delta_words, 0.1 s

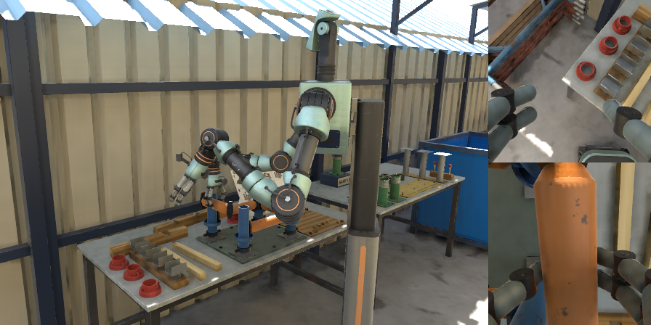R -125 606 1802, 7 99 -9, -69 -2 -73, 40, tips 0 -29 145, 12 28 147, -12 28 147. L -211 410 1309, -51 85 13, 24 0 97, 62, tips 0 40 145, 12 -39 146, -12 -39 146. Base. Camera 827, 0 22 98, 100 -1 0

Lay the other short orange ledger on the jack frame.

R right 15 down 31 near 3 tipnear 1 cw 4 tipright 2 close 15t500529488i500475492m500476492 L right 1 up 1 open 1t500500500i500500500m500500500 B500500500
